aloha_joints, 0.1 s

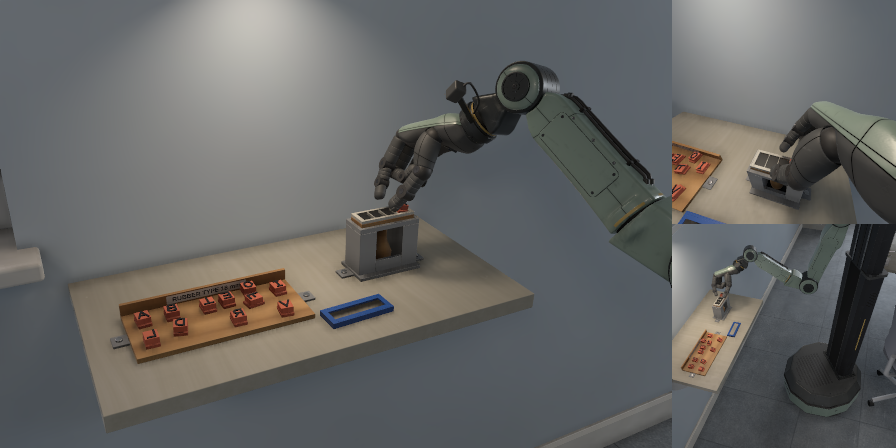R joints 23 10 113 17 -78 27, 643 -122 126, 32 43 -84, 81 -59 1, 13, tips 20 33 149, 21 79 150, 8 53 89, -13 49 79. Torso joints 715. Base. Camera 252 764 511, 44 -80 -41, -87 -49 1
[0.402, 0.172, 1.974, 0.293, -1.358, 0.474, 0.12, 0.020, 0.033, 0.149, 0.021, 0.079, 0.150, 0.008, 0.053, 0.089, -0.013, 0.049, 0.079, 0.715, 0.000, 0.000, 0.000]

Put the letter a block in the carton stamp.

[0.292, 0.194, 1.954, 0.213, -1.335, 0.565, 0.11, 0.020, 0.034, 0.149, 0.021, 0.079, 0.151, 0.008, 0.052, 0.090, -0.013, 0.049, 0.080, 0.715, 0.000, 0.000, 0.000]
